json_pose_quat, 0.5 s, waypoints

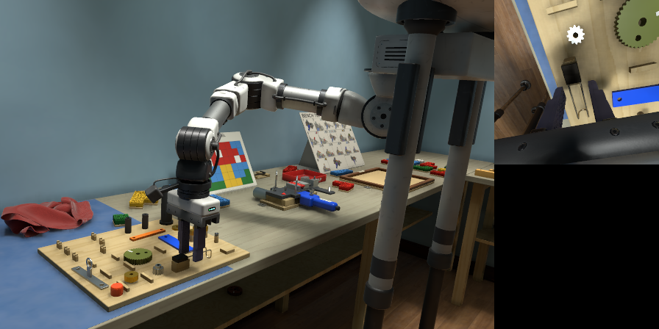R 382 459 44, 0 0 -100, 100 7 0, 34. Base. Camera -254 925 397, 71 -68 -20, -68 -73 7
{"arm": {"position": [0.382, 0.459, 0.044], "rotation": [0.001, -0.681, -0.733, 0.001], "gripper": 0.034}, "base": [0.000, 0.000, 0.000]}

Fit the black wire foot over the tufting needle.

{"arm": {"gripper": 0.000}}
